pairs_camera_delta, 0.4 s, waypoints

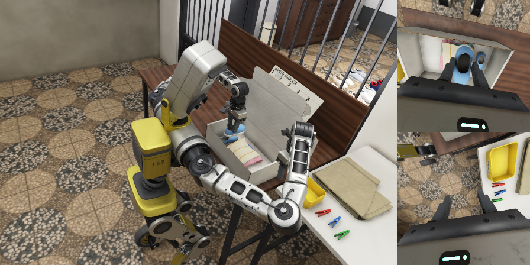R 335 151 1064, -2 74 67, 89 -30 35, 60. L 160 -25 1344, -8 76 65, -45 -61 66, 39. Base. Camera 1824, 8 -76 -64

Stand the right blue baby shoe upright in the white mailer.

R: position x=+0 y=+1 z=-2 rotation rx=+0.0 ry=-0.5 rz=+0.6 | L: position x=+0 y=+0 z=+0 rotation rx=+0.1 ry=+0.0 rz=+0.0 grip=-2 | base forward=+4 left=+0 turn_left=+4.3
